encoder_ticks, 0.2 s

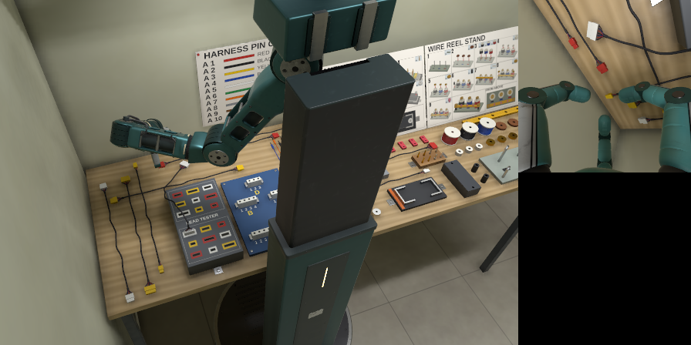R joints -59 24 73 -55 -108 -66, 414 304 892, 34 -5 -94, -45 87 -21, 43, tips 0 -30 137, 26 15 136, -26 15 137. Torso joints 755. Base. Camera -635 385 1924, 61 -26 -75, -37 -93 2
1374,2326,2883,1425,820,1291,43,0,-30,137,26,15,136,-26,15,137,755,0,0,2048

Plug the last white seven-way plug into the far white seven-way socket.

1368,2334,2759,1344,860,1251,43,0,-30,137,26,15,136,-25,15,137,755,0,0,2048
